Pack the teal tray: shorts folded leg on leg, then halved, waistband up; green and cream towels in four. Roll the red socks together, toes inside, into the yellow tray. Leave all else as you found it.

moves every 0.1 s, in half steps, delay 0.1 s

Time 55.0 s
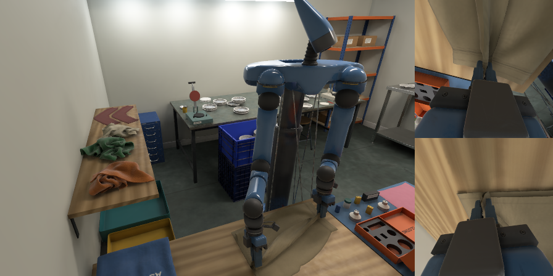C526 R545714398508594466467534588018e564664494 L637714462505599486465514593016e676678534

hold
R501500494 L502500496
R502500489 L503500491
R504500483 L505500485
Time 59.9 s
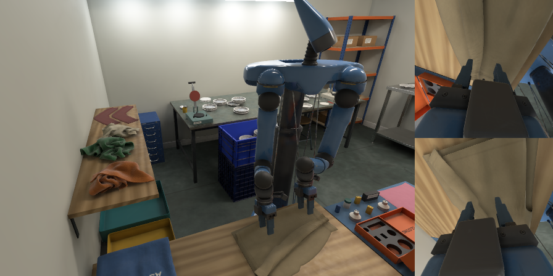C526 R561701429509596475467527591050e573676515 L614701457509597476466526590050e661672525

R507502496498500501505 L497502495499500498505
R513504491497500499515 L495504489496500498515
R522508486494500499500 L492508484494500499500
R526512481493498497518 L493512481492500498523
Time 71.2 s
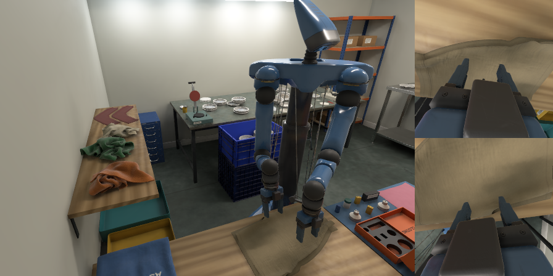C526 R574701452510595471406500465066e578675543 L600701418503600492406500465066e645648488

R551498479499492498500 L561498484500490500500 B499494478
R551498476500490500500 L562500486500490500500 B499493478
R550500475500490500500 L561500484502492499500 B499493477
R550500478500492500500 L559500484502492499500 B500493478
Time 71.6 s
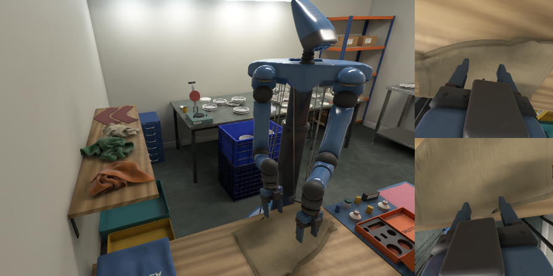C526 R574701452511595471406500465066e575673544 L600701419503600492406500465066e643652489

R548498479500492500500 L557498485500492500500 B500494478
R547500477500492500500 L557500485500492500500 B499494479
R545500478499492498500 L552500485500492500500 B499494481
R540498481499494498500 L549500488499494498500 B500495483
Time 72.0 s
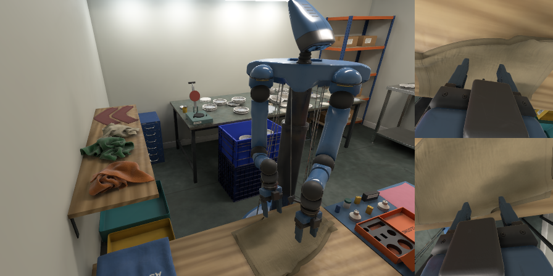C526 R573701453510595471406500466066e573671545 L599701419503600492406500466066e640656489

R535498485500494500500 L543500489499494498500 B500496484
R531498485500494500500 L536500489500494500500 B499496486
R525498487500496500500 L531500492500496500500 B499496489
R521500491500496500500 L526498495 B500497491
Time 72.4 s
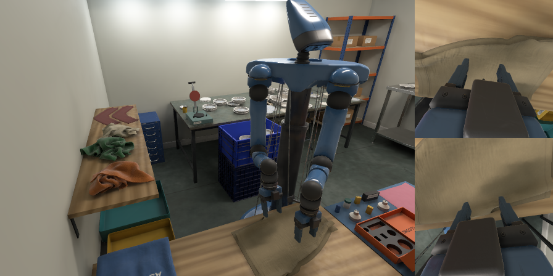C526 R573701453511595471406500466066e572669546 L599701419503600492406500466066e639658490

R516500495 L517498496500498500500 B500498493
R508500497 L509500496
R503498498
R502498499
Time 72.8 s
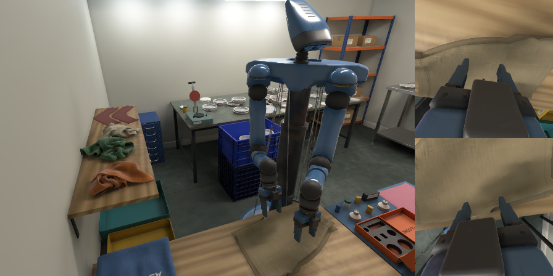C526 R573701453511595471406500466066e571669546 L598701419503600492406500466066e638659490

hold
L500498500
hold
hold
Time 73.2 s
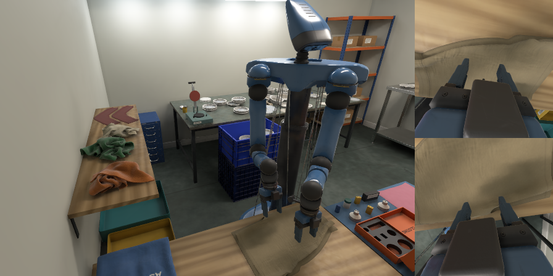C526 R573701453511595471406500466066e572669546 L599701419503600492406500466066e638659490

hold
R506502506504500502500 L501504497
R513506513509500503503 L500508493503500501503
R520510520515500505500 L499512487504500502500
R524514527519500507505 L499518484504498502504
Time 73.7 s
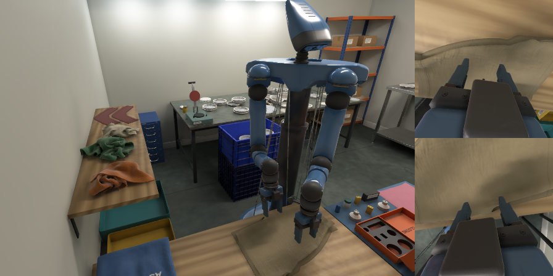C526 R574702454509596474406500466066e572668546 L599702418503600493406500466066e638658489

R524520527522500508500 L500524486507498503500
R521524525524498508500 L499524487507500503500
R515526519524498508500 L499526491507500503500
R509530513522500508500 L500530496507498503500
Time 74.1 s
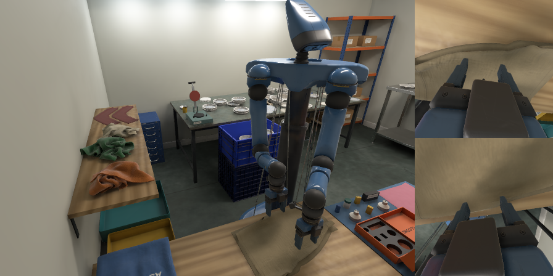C526 R579706460504599490406500465071e575667543 L598707415501600497406500465070e637654485

R504534509512500504500 L501532497
R502534503 L500532500500500500503
R501530502 L499524503
R500522500 L499516503
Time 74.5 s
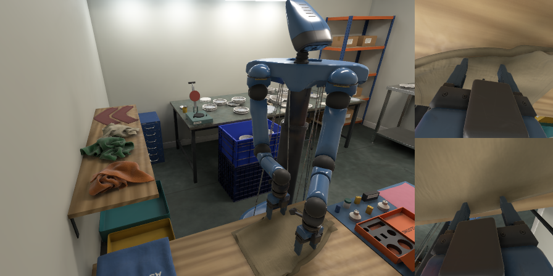C526 R581713462500600500406500465071e577665541 L599714414500600500406500465070e637653484

R500510500 L500508500
hold
R500500500
hold
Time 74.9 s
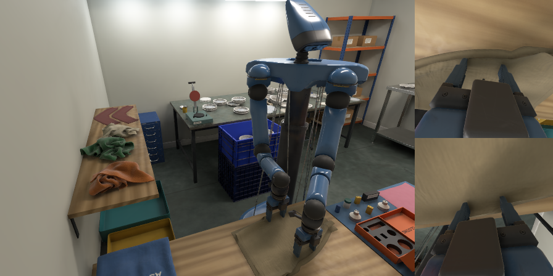C526 R581716462500600500406500465071e577666541 L598717414500600500406500465073e637653484

L501498502500500500497
hold
L500500500
hold
hold
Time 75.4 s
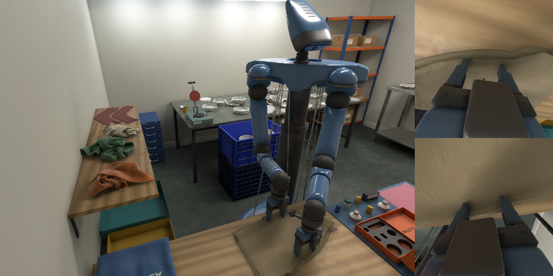C526 R581717462500600500406500465071e577666541 L599717414500600500406500465070e637653484

R500500500 L498500501
R498508501 L496508505
R498516501 L497516509
R499514503 L498514508500500500503
R499510503 L499510503
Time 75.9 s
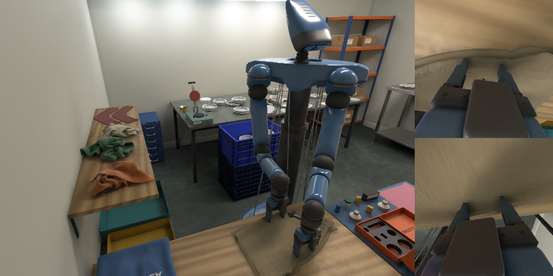C526 R580718462500600500406500465071e577666542 L598718415500600500406500465070e637653484

hold
hold
hold
hold
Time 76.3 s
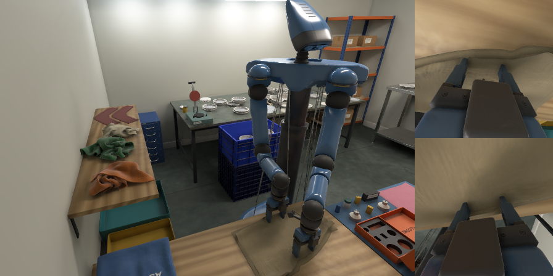C526 R580718462500600499406499465071e577666542 L598719415500600499406500465072e637653484

L501508502502500499497
R498510501
L501508502500500500490
R499510503502500499494 L500508500500500500494
L500508500502500499503
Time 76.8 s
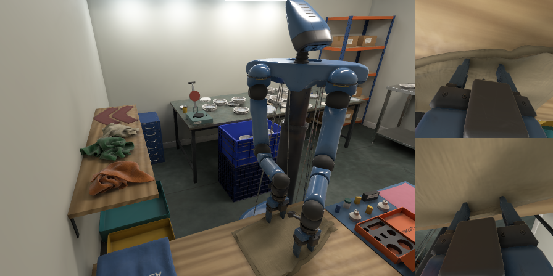C526 R580718462500600499406499465071e577666542 L598719415500600499406500465063e637653484

hold
R498510501
hold
hold
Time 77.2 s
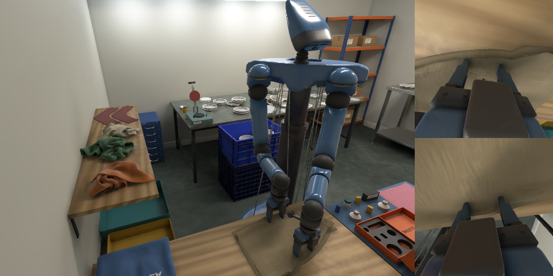C526 R580719462500600499406500465065e577666542 L598719415500600500406500465066e637653484

R498508501502500499494 L501508502500500500492
hold
R500506500
hold
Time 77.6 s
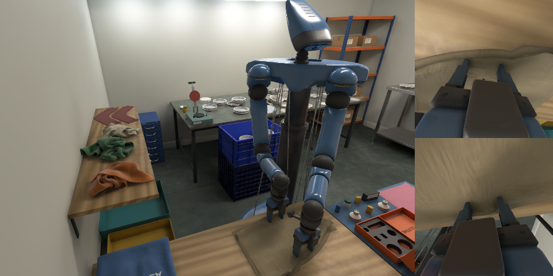C526 R580719462500600500406500465059e577666541 L598719415500600499406500465066e637653484

hold
hold
R500508500500500500493 L500506500502500499494
hold
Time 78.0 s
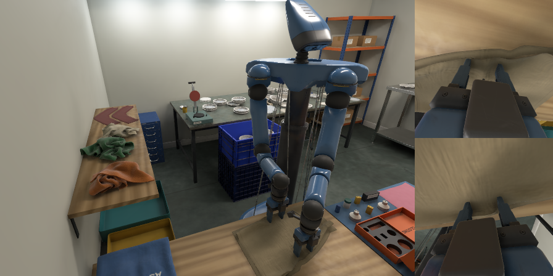C526 R580718462500600500406500465059e577666541 L598719415500600499406500465058e637653484

L503508501
hold
R499508503502500499494 L500508500500500500494
hold
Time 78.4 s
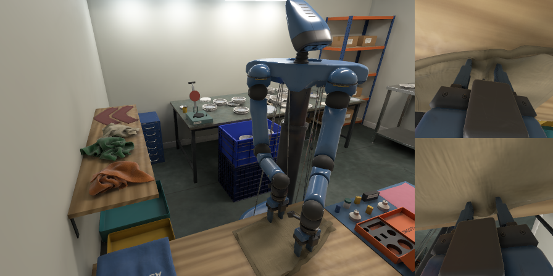C526 R580719462500600500406500465053e577666542 L598719415500600500406500465052e637653484

R501508502500500500493 L503508501500500500493
hold
R500508500502500499494 L501508502502500499494
hold
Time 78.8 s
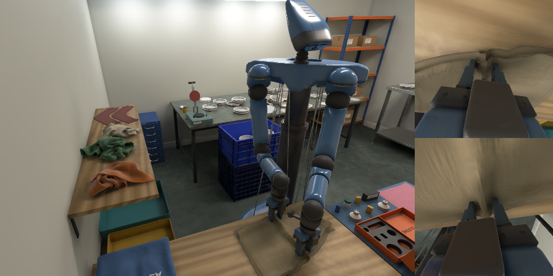C526 R580719462500600499406500465041e577666542 L598719415500600499406500465040e637653485

R498510501500500500493 L502510499500500500493
hold
R501508502502500499493 L501508502502500499493
hold
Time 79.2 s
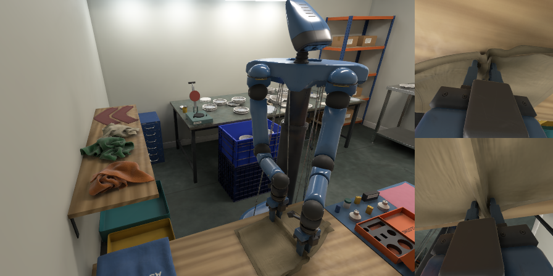C526 R580718462500600499406500465029e577666542 L598719415500600499406500465028e637653484

R498510501503500501494 L500510500500500500494
hold
R501510502500500500492 L500510500500500500492
hold
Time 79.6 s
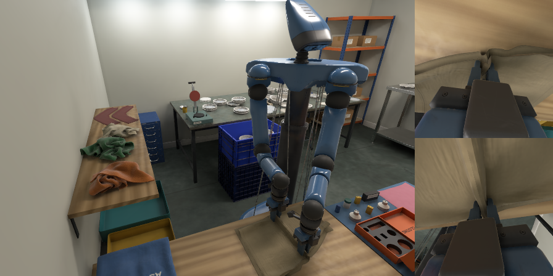C526 R580718462500600500406500465018e577666541 L598719415500600499406500465017e637653485

R498510501502500499494 L500510500503500501493
L502510499503500501493
R498508501503500501495 L502510499
R498508501501500502495 L503510501500500500495
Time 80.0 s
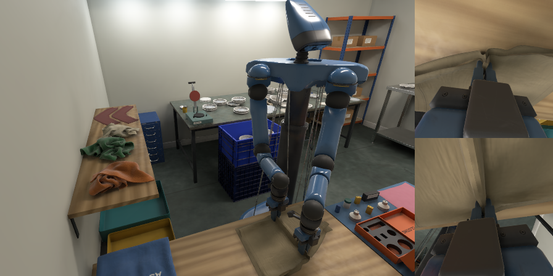C526 R580718462501600499406500465011e577666542 L598718415500600500406500465009e637653484

R498508501501500502495
R499510503
L502508499
R498508501
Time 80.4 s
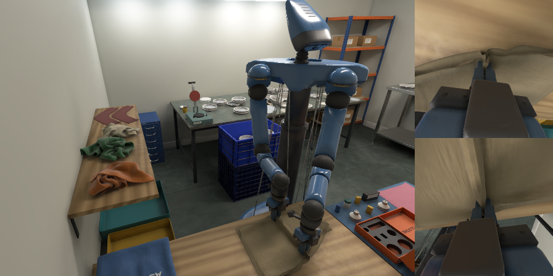C526 R580718462500600499406499465010e577666542 L598718415499600500406499465007e637653484

hold
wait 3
R499506503 L503506501
R499498503e499490503 L503498501e501490502
R500486500e500476500 L502486499e500476500
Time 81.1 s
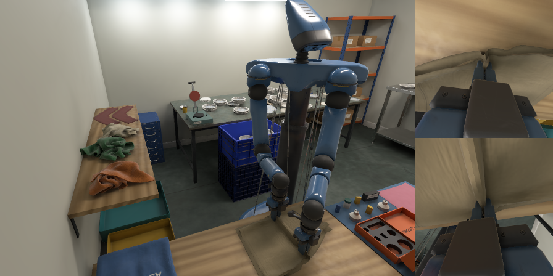C526 R580718462500600499406500465010e577666542 L598718415500600500406500465007e637653484

R500470500e500464500 L502470499e500464500
R501456502e500460500 L501456502e500460500
R501446502e500458500 L501446502e500458500
R499450503e500458500 L501450502e500460500
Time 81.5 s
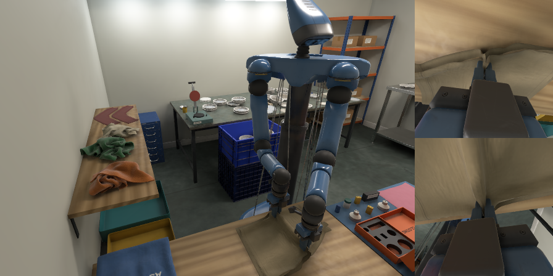C526 R580711462500600500406500465010e577659542 L598710415500600500406500465007e637646484

R500454500e499458498 L500454500e500458500
R500458500e499458498 L500458500e500458500
R500458500e500458500 L500458500e500458500
R500458500e500458500 L500458500e500458500
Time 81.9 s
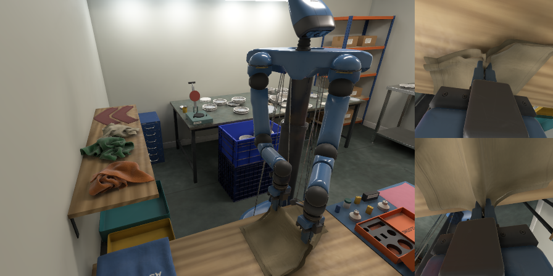C526 R580700462500600500406500465010e577649542 L598700415500600500406500465007e637637485

R500458500e500460500 L500458500e500458500
R501460502e500460500 L500460500e500460500
R501460502e500460500 L501462502e500460500
R500458500e500458500 L500458500e500460500
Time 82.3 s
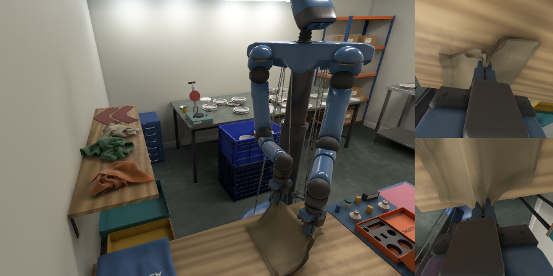C526 R580691462500600500406500465010e577640542 L598691415500600500406500465007e637628484

R500460500e500460500 L500458500e500460500
R498460501e498460501 L500460500e500460500
R499460503e498460501 L501460502e500460500
R501460502e500460500 L501458502e500460500
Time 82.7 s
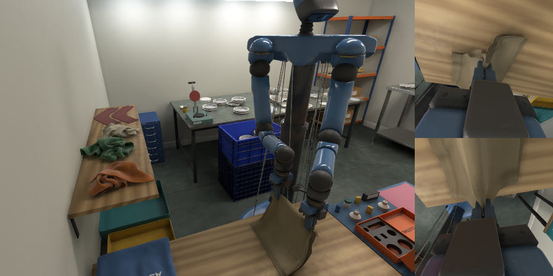C526 R580682462500600500406500465010e577631542 L598682415500600500406500465007e637619484

R500462500e500460500 L500462500e500460500
R500468500e500460500 L500470500e499460498
R500480500e500472500 L500480500e498470501
hold
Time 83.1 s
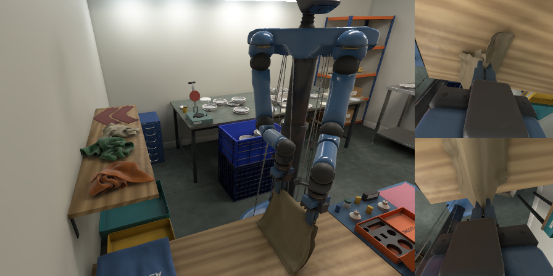C526 R580675462500600500406500465010e577622542 L598675415500600500406500465007e637610484

hold
hold
hold
hold
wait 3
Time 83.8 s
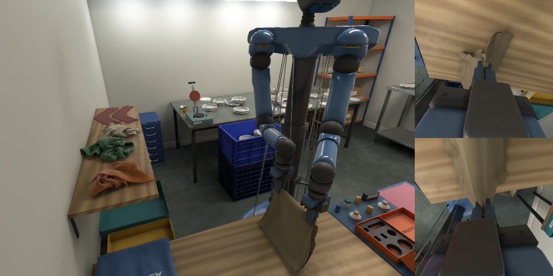C526 R580675462500600500406500465010e577621542 L598675415500600500406500465007e637608484

R501484502498502504500 L500484500496500505500
R501468502495502510500 L500468500492500510500
R501452502490500518500 L503452501491500515500
R504442502488498522500 L507440503490500521500
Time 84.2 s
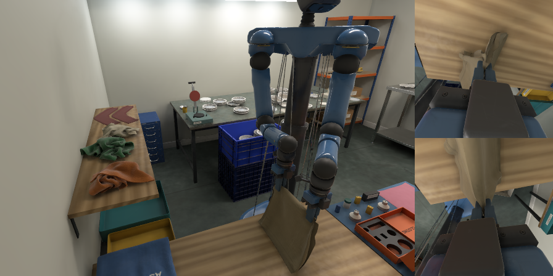C526 R580670462494600497406494465010e578622543 L598670415495600496407494465007e639611487

R509440503488498522500 L509440503487498525500
R510442505489496524500 L510444505487496525500
R510444505489494524500 L514446507489494524500
R513446506491492523500 L520446509491492523500
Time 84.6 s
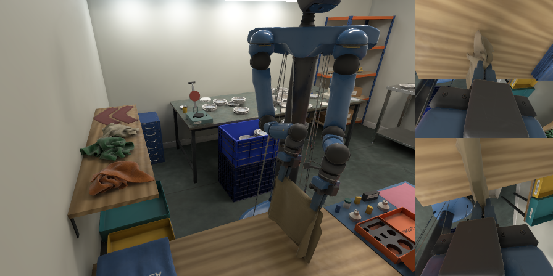C526 R582657462478597487410474464010e582623545 L600657416477596487410474465007e646619493

R515448509491490523500 L525448513491490523500
R518450510491490523500 L530450517491490523500
R522452512492490524500 L537452521491490523500
R525452513491490523500 L541454523491490523500
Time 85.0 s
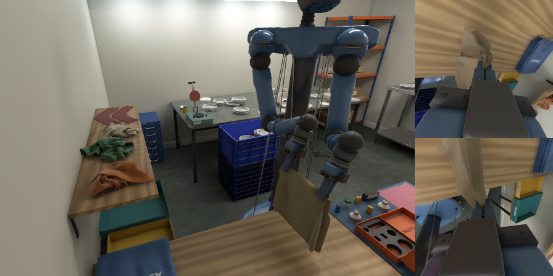C526 R586646464463590478419457461009e586624548 L606646419462590478419456461007e653624500

R526456514491492523500 L541458523490490521500
R524462515492492522500 L544460524491492520500
R525464517491492520500 L547464525493492519500
R526468514492492517500 L545468526493492519500
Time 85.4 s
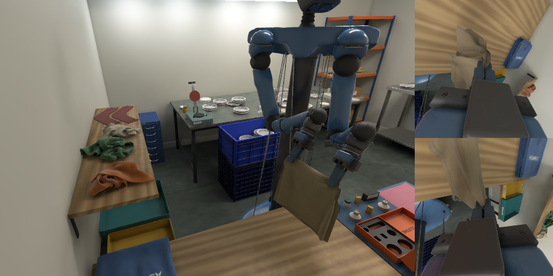C526 R591637467451581469430442459009e591625551 L616637424451581468430442459007e661630508

R522476512495494515500 L537476521494494516500
R515482509496496512500 L527484516495496510500
R508490505 L514492507
L504496502
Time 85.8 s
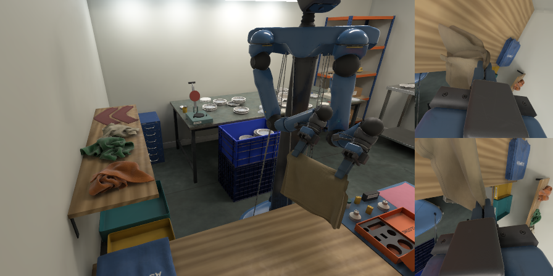C526 R596632470444575463438433459009e594625554 L623632429445574463438433459007e665632516

hold
hold
hold
hold
